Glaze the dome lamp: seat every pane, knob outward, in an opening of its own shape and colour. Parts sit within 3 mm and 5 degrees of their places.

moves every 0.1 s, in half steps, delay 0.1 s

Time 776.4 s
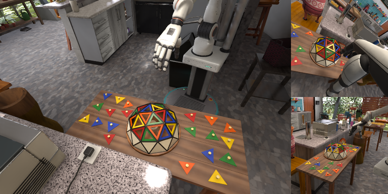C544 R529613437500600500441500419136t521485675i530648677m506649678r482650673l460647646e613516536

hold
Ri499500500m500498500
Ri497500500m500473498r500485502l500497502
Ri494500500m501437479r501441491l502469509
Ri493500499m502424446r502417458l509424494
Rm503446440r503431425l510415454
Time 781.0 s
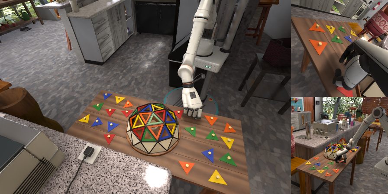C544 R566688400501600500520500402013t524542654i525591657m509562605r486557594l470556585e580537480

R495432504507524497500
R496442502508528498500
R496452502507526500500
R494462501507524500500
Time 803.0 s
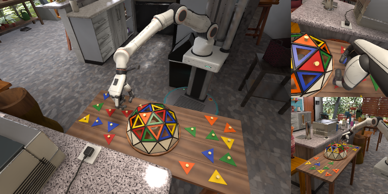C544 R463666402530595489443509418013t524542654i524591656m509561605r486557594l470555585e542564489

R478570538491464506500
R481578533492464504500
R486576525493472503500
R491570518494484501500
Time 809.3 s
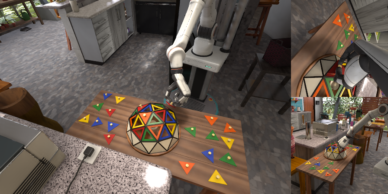C544 R530663399450583475581535453001t524549654i526580657m509563591r486560582l469558574e580530491

hold
R499498502
Rt502504499
R499498502
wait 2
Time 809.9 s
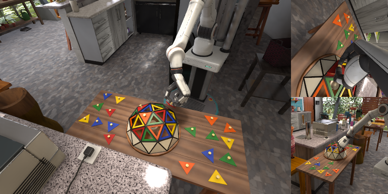C544 R529663399450583475581534452001t525550655i526580657m509563591r486560582l469558574e580530491

R492506497500498500500
R484512495499494502500
R484516492499494502500
R489512495499496502500
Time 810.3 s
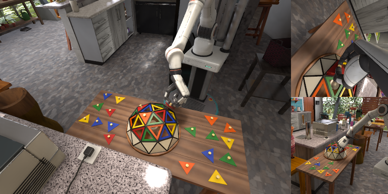C544 R528664398450583474582535454000t525550655i526580657m509563591r486560582l469558574e579532490

R492506497
R494504498
R495504497
R495504497
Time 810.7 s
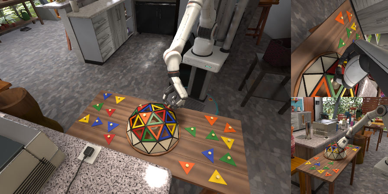C544 R526667396450582473582535455000t525550655i526580657m509563591r486560582l469558574e577534488

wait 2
Rt500502499i501498499
Rt500501500i500499500
Rt500499500i500501500
Rt500499500
Rt500498500i500502500
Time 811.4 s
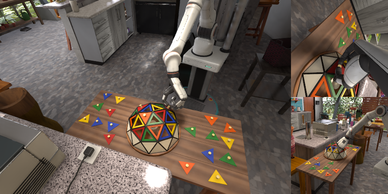C544 R525667396450582472582535455002t525548655i526582657m509563591r486560582l469558574e576534487

Rt500497500i499503500
Rt500494501i499508500m500500502r500499502l500499502
Rt500496500m500499508r500500504
Rt500499500i500504500m500499510r500500505l501496505
Rm500500509r500500505l501497505
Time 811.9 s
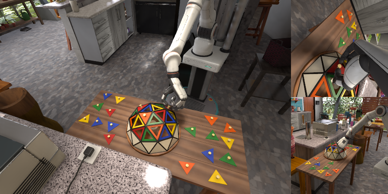C544 R525667396450582472582535455011t525544655i525589657m509562596r486560585l469557576e576534487

Rt500499500i500501500m500500506r500500505
R509492508t499498500i499502500r500500503l501500503
R520484513m500500502r500500503l501500502
R537474517498500499500r500499502l501500502
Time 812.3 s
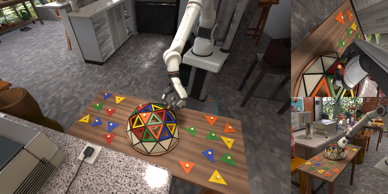C544 R526666396450582472582535455012t525543655i524591657m509562604r486559590l470554581e577534488

R556470517501502496500l500501502
R576476509501504491500r500499501
R592488498503508485500r500499502l500501502
R599498488503512481500
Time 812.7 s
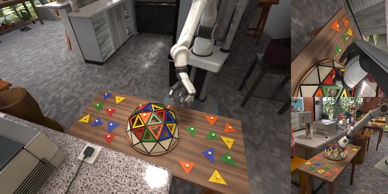C544 R540662399453584473583531453013t524542655i524591657m509562605r486558592l470555584e583529493

R598504478503514478500r500499501
R596510474504514476500
R594514473505514477500
R592516472505514477500
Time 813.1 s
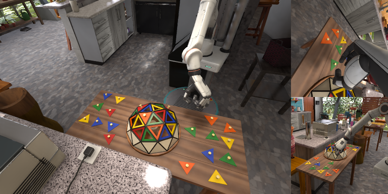C544 R562664394465592481581520445013t524542655i524591657m509562605r486557594l470555585e589528491

R591520471504514476500
R590522468503516478500
R591524467505516477500
R589526467505514477500
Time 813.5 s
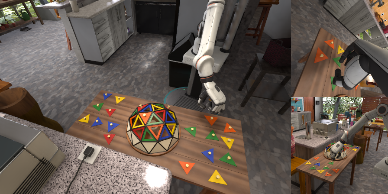C544 R583669387478597489576510436013t524542655i524592657m509562605r486557594l470555585e592531484

R589530467504516479500
R586534468506516480500
R583540468506516480500
R577546469505514482500
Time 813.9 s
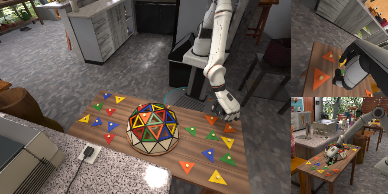C544 R603676380492600497569504428013t524542655i524592657m509562605r486557594l470555585e596537475

R569550471504512483500
R549552480502508489500
R528550490
R511530498
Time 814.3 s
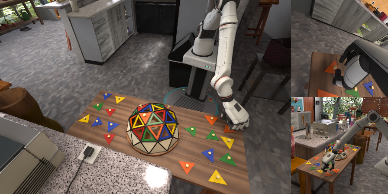C544 R617688374501600502564501423013t524542655i524592657m509562605r486557594l470555585e600545465

hold
hold
hold
R497508501498502499500
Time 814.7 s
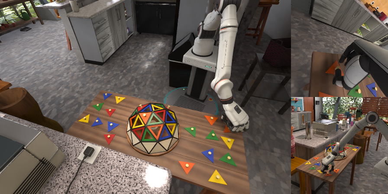C544 R617690374501600501564500423013t524542655i524592657m509562605r486557594l470555585e600548463

R496518499t500503500i500496500
R496518499t500505500i501494500
R498512499500500500500
Rt500503500i501494500
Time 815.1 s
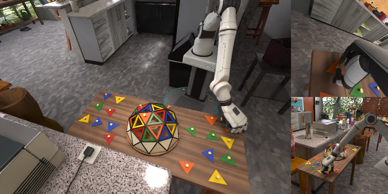C544 R617694373501600500563499422009t524545655i525588657m509562605r486557594l470555585e600550461

Rt500502500i501494500
Rt500502500i501494500
Rt500503500i500494500
Rt500500499i500499499
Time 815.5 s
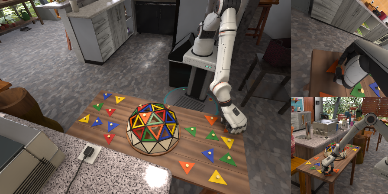C544 R617694373501600500563500422002t524548655i526581658m509562605r486557594l470555585e600551461

Rt500502498i500497497m500500499r500500498l500500498
Rt501503498i501497497m500500495r500500496l501500496
Rt501504498i501496498r500500496
Rt500504499m500500495r500500496l501501496
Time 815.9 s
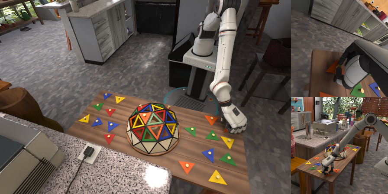C544 R617694373501600500563500422001t525548654i526580656m509562602r486557591l470556582e600551461

R498484503m500500496r500500496l501501496
R498468503m500500496r500500496
R496444502500502500500m500500496r500501496l500501497
R493428503501506498500m500500496r499501496l500501497
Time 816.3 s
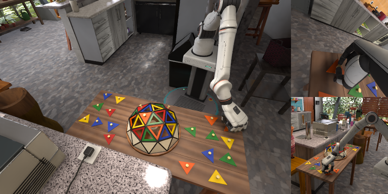C544 R617690374501600500563500422001t524549654i526580656m509562596r486557586l471557578e600549462

R486410503501514498500
R482400502501522498500m500501497r499502498l500501498
R479400503498530499500
R478412505498534499500
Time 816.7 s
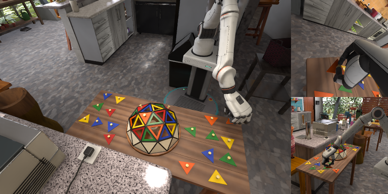C544 R614673373503600500554499416001t524549654i526580656m509562592r486558583l470558575e601538473

R480424506498536499500
R480434506500536500500
R480440506500536500500
R481444504498532499500
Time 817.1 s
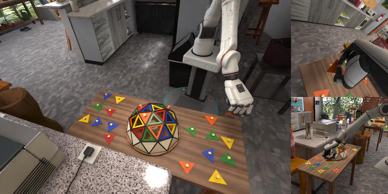C544 R609655374504600498527497404001t524549654i526580656m509563591r486559582l469558574e603528486

R482452505498528499500
R482458505500526500500
R482462505500524500500
R482464505500522500500
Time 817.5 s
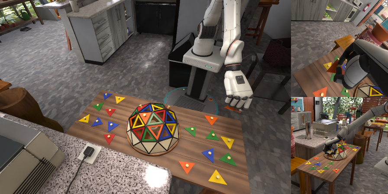C544 R605645375504600496505496400001t524549654i526580656m509563591r486559582l469558574e605524494

R481464507500522500500
R480462506500522500500
R478460505498524499500
R475454505498528499500
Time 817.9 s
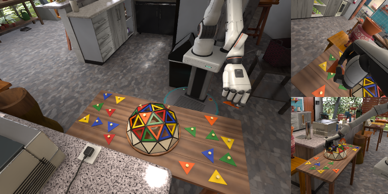C544 R601637375505600495488495401001t524549654i526580656m509563591r486559582l469558574e606521500

R472450510501532498500
R467446510498536499500
R463446509498536499500
R460446510498536499500
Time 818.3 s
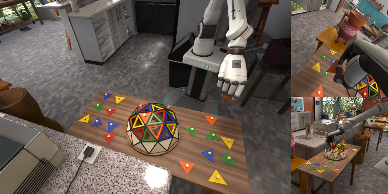C544 R595626377506600492463494407001t524549654i526580656m509563591r486559582l469558574e607519507

R457448510498538499500
R458450513498538499500
R457452515497536498500
R453456517497536498500
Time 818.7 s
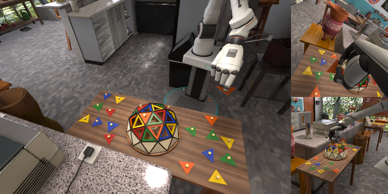C544 R586615379505599488439494421001t524549654i526580656m509563591r486559582l469558574e607518512

R450462518498536496500
R447462518498538496500
R446468520495538497500
R444472523493538496500
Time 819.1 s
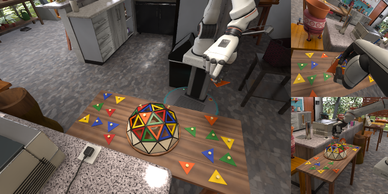C544 R575607382505598483419494442001t524549654i526580656m509563591r486559582l469558574e607517515

R444478523493536496500
R443482525493536496500
R440490525493536496500
R442496527492534495500t501504498i500497499r500501499
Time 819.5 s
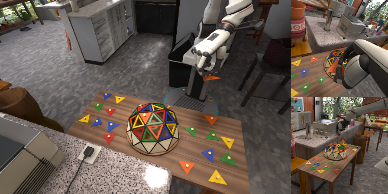C544 R563602387503597476406495466001t524549654i526580656m509563591r486559582l469558574e607517517

R444504528490534493500
R443508529490536493500
R443514529490536493500
R447520530488534492500
